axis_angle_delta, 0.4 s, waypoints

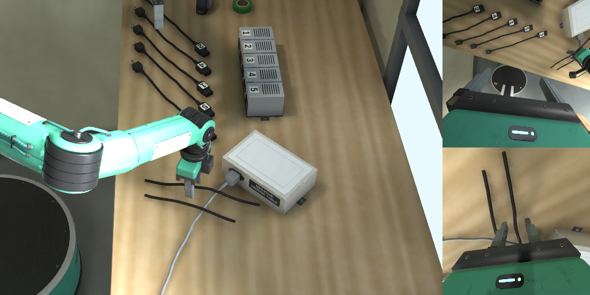R 615 -331 37, -1 0 -100, 51 86 -1, 39. L 578 -13 338, 0 0 -100, 0 -100 0, 110. Camera 415 -1452 1424, 16 66 -74, 98 -20 3

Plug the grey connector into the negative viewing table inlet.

right position: 0.0 0.0 -1.2; rotation: 0.23 -0.74 -0.63 0.2
left position: 0.0 0.0 0.0; rotation: -0.79 -0.61 0.02 0.1
